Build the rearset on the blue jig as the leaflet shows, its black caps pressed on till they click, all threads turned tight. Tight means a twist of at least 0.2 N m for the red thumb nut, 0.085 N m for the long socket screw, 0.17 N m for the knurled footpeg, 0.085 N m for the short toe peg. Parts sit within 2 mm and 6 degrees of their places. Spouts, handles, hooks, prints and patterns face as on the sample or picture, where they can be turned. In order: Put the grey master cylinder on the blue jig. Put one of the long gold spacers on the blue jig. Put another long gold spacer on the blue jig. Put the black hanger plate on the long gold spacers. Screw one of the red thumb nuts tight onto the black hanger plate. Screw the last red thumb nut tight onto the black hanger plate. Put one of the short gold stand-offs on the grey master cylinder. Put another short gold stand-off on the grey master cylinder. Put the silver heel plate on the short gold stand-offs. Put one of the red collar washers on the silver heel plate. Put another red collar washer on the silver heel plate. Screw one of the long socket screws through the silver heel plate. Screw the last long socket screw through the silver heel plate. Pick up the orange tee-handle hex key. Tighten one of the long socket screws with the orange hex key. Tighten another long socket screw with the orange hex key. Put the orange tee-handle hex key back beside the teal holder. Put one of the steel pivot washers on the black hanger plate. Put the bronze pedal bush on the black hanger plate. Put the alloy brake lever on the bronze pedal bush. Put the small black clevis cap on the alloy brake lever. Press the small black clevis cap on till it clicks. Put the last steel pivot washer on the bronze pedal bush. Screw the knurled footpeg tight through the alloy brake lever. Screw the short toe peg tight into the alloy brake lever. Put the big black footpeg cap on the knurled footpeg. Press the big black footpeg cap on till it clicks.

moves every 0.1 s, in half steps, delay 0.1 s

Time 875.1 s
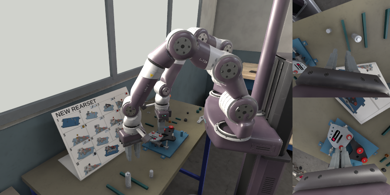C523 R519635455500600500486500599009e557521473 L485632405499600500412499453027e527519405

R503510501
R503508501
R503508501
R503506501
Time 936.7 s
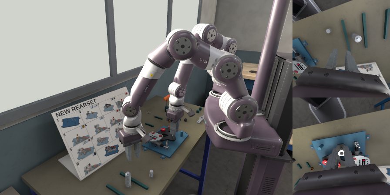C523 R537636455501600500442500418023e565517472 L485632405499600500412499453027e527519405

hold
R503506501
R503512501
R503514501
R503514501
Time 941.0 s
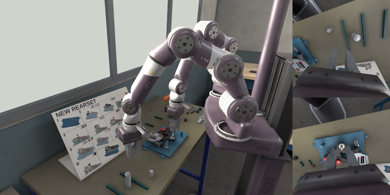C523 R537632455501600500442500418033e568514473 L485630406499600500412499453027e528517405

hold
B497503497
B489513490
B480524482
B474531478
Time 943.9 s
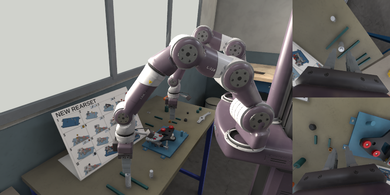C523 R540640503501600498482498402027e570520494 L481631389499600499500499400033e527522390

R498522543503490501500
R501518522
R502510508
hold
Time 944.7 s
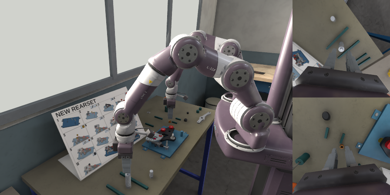C523 R539646514501600499491499400027e567525502 L481631389499600499500499400033e528522390

hold
hold
L501498497
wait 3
R501512497
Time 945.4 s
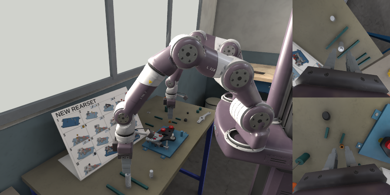C523 R539646514501600499491499400027e567525502 L480631389499600499500499400033e528522389

R503526497
R503534497 L503500501
R501536497
R502528499
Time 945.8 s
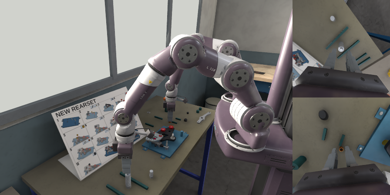C523 R539652513501600499491499400027e565529502 L481631389499600499500499400033e527522389

R502514499
R502504499
hold
hold
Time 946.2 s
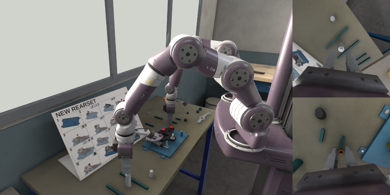C523 R539655513501600499491499400027e563533503 L481631389499600499500499400033e528522389

R503498501501502502473
hold
R502498499500500500500
hold
hold
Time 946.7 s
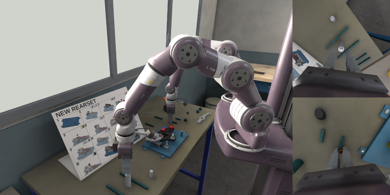C523 R539655513500600500490500400014e563532503 L481631389499600499500499400033e528522389

hold
R503482501
R501464497
R499444474
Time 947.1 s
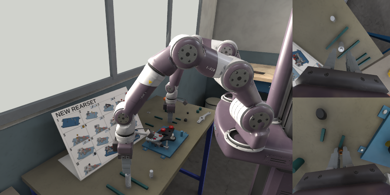C523 R539652513500600500491500400014e564531503 L480631389499600499500499400033e528522389

R497432446
R496440414
R495458390
R494472377
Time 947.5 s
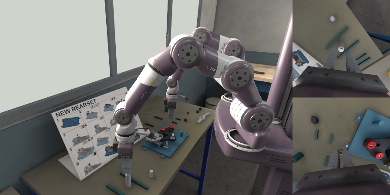C523 R538640500500600501490501400014e568521494 L481631389499600499500499400033e527522389

R493478375
R492482378
R495484384
R495488394
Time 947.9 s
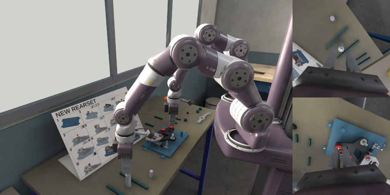C523 R536636474500600501491501400014e570517477 L480631389499600499500499400033e527522389

R496496414
R499504441498500501500
R499506465
R500504485
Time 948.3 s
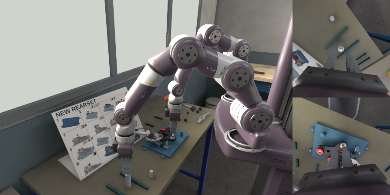C523 R535636457500600501491501400014e570517467 L480631389499600499500499400033e527522389

hold
hold
hold
R503502501
R503506503
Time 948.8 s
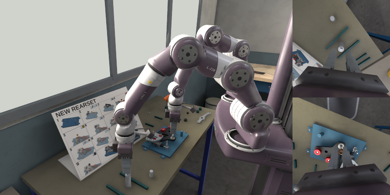C523 R535636456500600500490500400014e569518466 L481631389499600499500499400033e527522389

R503512503
R503516501
R503516501
R503514501
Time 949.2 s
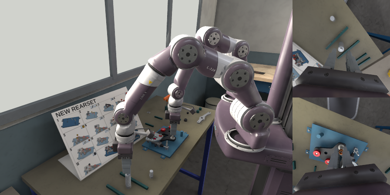C523 R535639456500600500490500400014e568520465 L481631389499600499500499400033e527522389

R503510501
R503506501
hold
hold
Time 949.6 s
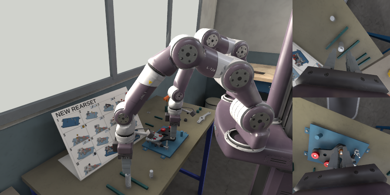C523 R535641456500600500491500400014e567522465 L480631389499600499500499400033e527522389

hold
R503504501
R503510501
R503510501
R503508501
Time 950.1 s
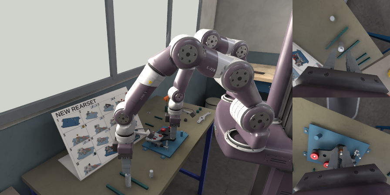C523 R535643456500600500491500400014e566522465 L481631389499600499500499400033e527522389

R503506501
R503504501
hold
hold
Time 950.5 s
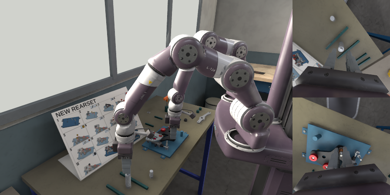C523 R535644456500600500491500400014e565524464 L481631389499600499500499400033e527522389

R503500501498500501510
hold
hold
hold
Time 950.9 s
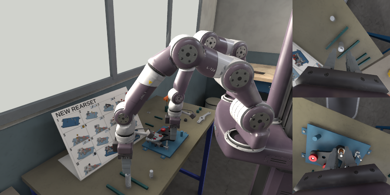C523 R535644456500600499491499400024e565524465 L480631389499600499500499400033e527522389

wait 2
R501482502
R503462505500502500500
R514444525500516500500
R527436549502536499504
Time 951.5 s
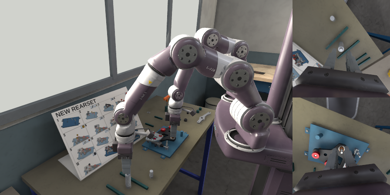C523 R536639457500600499488499401024e567521465 L480631389499600499500499400033e527522389

R541454578501556497500
R551478602499574498503
R556492613500582500500
R558496616502584499503
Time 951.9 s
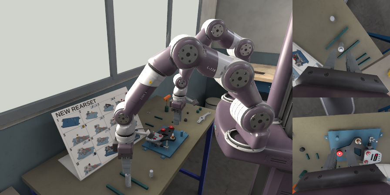C523 R544631475500600499446499416031e576512475 L481631389499600499500499400033e527522389

R559500614502584499500
R562502615502584499503
R565502613502584499500
R570506609503586497500
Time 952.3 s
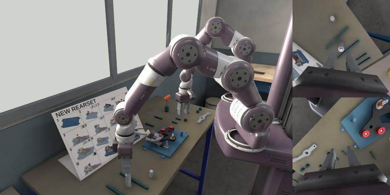C523 R556631500499600498407499462037e583510489 L481631389499600499500499400033e527522389

R578512603503586497500
R588518590504584498505
R602528563504576498500
R608536538502566499500
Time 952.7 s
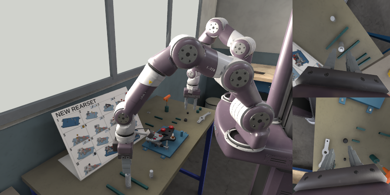C523 R573634520499600499403500524042e590511502 L481631389499600499500499400033e527522389

R598538516501552497500
R579538505503538497500e529528530 Le500498500
R553534500502522499500e522528519 Le496500502
R528524498502512499500e514522507 Le496500502
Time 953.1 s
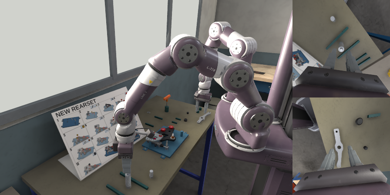C523 R592643523500600499417500555042e598515512 L481631389499600499500499400033e527522389

R513510499
hold
R503500501500500500500
hold
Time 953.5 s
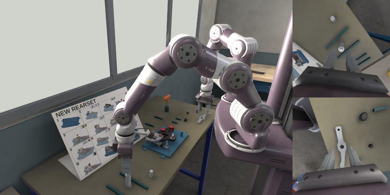C523 R594645523500600500419500558042e599518513 L481631389499600499500499400033e527522389

hold
R501512502e492510517
R501528502e480524542 Le500498500
R501538502e476534548
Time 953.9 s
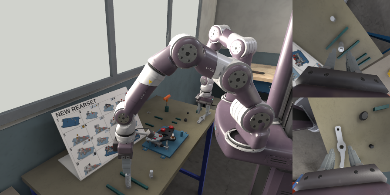C523 R594647524500600500419500558042e599519514 L481631389499600499500499400033e527521389

R501540502e480538538
R502530499
R502516499
hold
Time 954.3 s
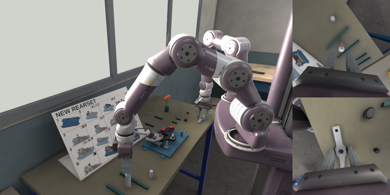C523 R593654524500600500419501558042e595527523 L481631389499600499500499400033e527522389

R501500497
R502500499500500500460
R502500499500500500460
R502498499500500500466
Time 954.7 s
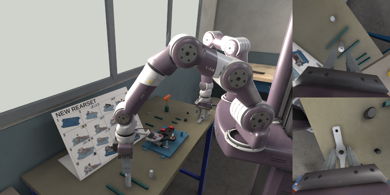C523 R594655524500600500419501558031e594528523 L481631389499600499500499400033e527521389

hold
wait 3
R500482500
R496464500
R471446498e487450471 Le502500499
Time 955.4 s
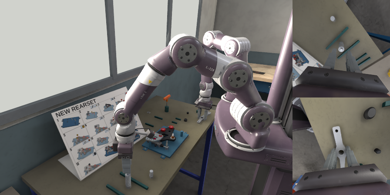C523 R593654524500600500419500558031e595526522 L481631389499600499500499400033e527521389

R441434496e473444455 Le502502499
R414436491e470450435
R399442483
R400456456
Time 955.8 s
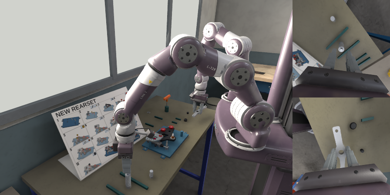C523 R582641523501600500419501558031e590515513 L481631389499600499500499400033e527522390

R407468428
R421480409 L502498499
R428486397
R437492392
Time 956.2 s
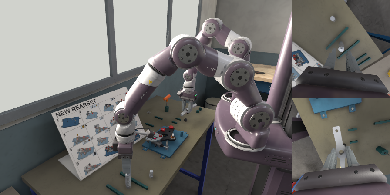C523 R562634510501600501419501558031e583511498 L480631389499600499500499400033e527522389

R443496390
R446498388
R448500387496498502500
R449500389
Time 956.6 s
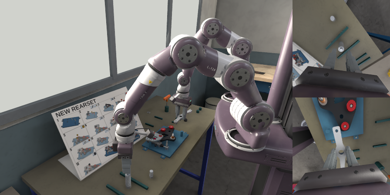C523 R549633486501600501419500558031e576511483 L480631389499600499500499400033e527522389

R451502395
R457506407
R467508423
R478510448
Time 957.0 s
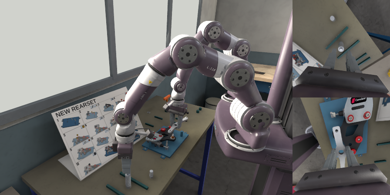C523 R539634464501600501418500557031e571515470 L480631389499600499500499400033e527522389

R488510470
R494506487
hold
hold
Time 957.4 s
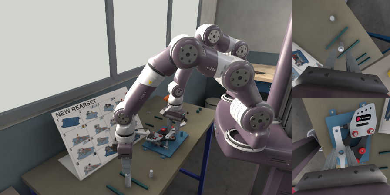C523 R535636457501600500418501557031e568517466 L480631389499600499500499400033e527522389

hold
R503502501
R503506501
R503508501
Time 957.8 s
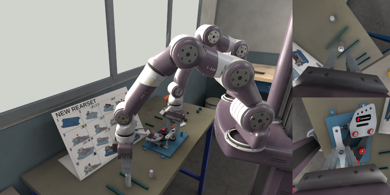C523 R535637457501600500418501557031e568518466 L480631389499600499500499400033e527522389

R503508501
R503510501
R503510501
R503508501
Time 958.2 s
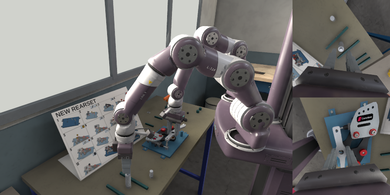C523 R535639456501600500418501557031e566519465 L480631389499600499500499400033e527522389

R503508501
R503510503
R503510503
R503508501
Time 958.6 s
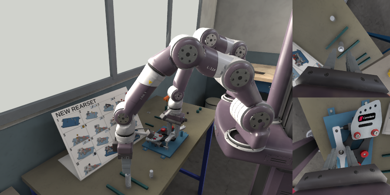C523 R535642457500600499418501557031e565521465 L480631389499600499500499400033e527522389

R503508501
R503508501
R503508501
R503506501
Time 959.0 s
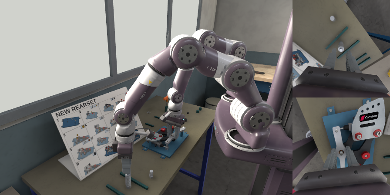C523 R535644457500600500418501557031e564522465 L480631389499600499500499400033e527522389

hold
hold
R503500501500502500510
hold
hold
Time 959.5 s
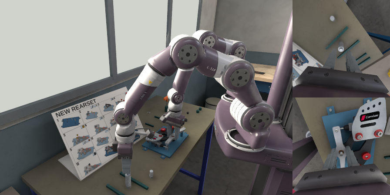C523 R535644457501600500418501558033e563523464 L480631389499600499500499400033e527522389

hold
hold
hold
R501482502
R503466505
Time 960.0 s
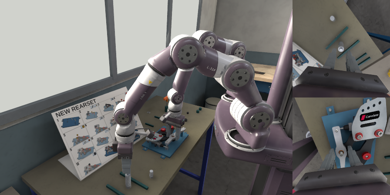C523 R535644457501600500419501558041e563523464 L480631389499600499500499400033e527522389

R514454526500510500500
R528450555500522500496
R540466583500532500500
R550488603500542500500
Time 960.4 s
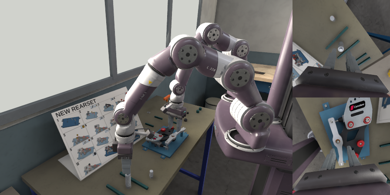C523 R538635464500600499425500566037e569516469 L480631389499600499500499400033e527522389

R555500614502546499500
R555506614502546499496
R555508614502546499500
R555506614502546499500
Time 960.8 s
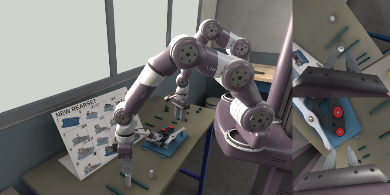C523 R549635488500600499451501587033e575512483 L480631389499600499500499400033e527522389

R555506615502546499500
R555508615504546498495
R555508614504546498500
R554508612504546498500
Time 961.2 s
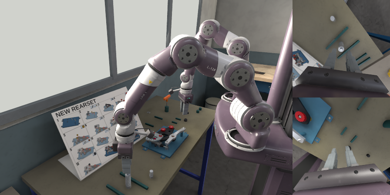C523 R560637512500600499483501599028e580513499 L481631389499600499500499400033e527522389

R553512610504544498500
R550516603502542499497
R544524590502536499500
R535530572504528498500
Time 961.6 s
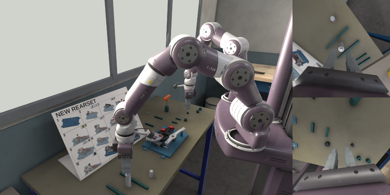C523 R570640535499600498515502599025e587516514 L481631389499600499500499400033e527522389

R522528543504518498500
R511522519502510499500
R505512506
R503504501
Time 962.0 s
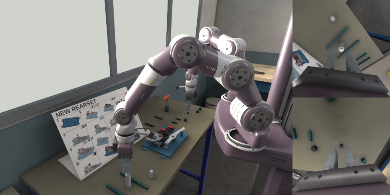C523 R574645543500600499527501596025e588522523 L480631389499600499500499400033e527522389

hold
hold
hold
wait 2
R499498498
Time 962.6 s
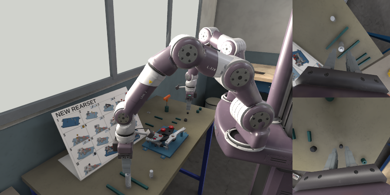C523 R574646543500600499527501596025e588523523 L481631389499600499500499400033e527522389

hold
hold
hold
R502512499
R502526499
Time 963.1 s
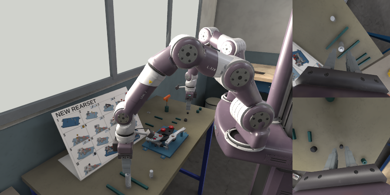C523 R574646543500600499527501596025e588522523 L481631389499600499500499400033e527522389

R502534499
R502534499
R502524499
R504514498
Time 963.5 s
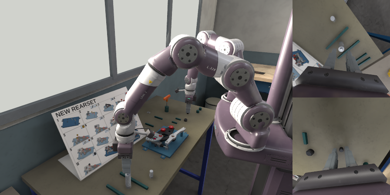C523 R574652543500600499527501596025e586528526 L480631389499600499500499400033e527522389

R502506499
hold
hold
R502498499502500499475
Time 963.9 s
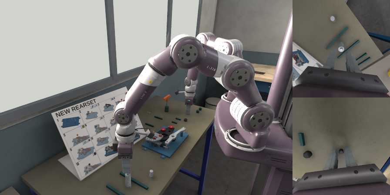C523 R574655543500600499527501596025e585530527 L481631389499600499500499400033e527522389

hold
R502498499500500500500
hold
hold
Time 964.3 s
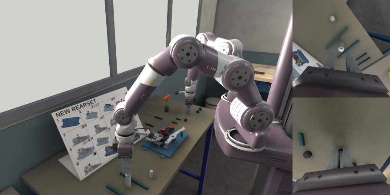C523 R574655543500600500526500596013e585530527 L480631389499600499500499400033e527522389

hold
R499482498
R497464495500498500500
R488450468500488500500
